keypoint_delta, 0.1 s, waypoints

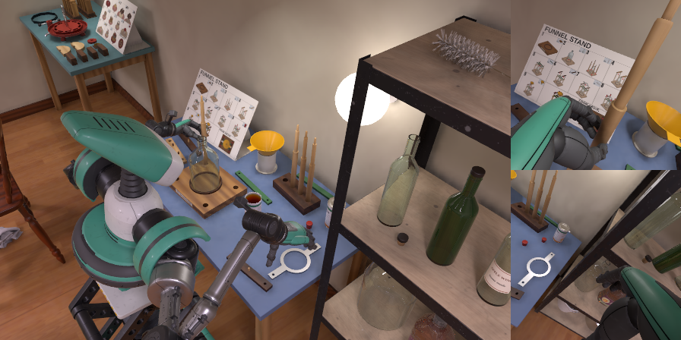R 89 922 726, 0 100 0, 79 0 61, 96, tips 15 -12 123, 21 106 124, 4 106 125, -13 107 122, -28 104 102. L -221 1136 1513, 80 60 -9, -13 1 -99, 15, tips 16 -33 124, 24 -63 126, 6 -61 125, -10 -43 56, -22 -42 51. Base. Camera 2045, 0 66 75, 100 -1 0

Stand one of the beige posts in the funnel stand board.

R500500501t500500500i500500500r500500500 L499508498504498515500498488t498482494i498513496m500508497r500501500l500500500 B500500500
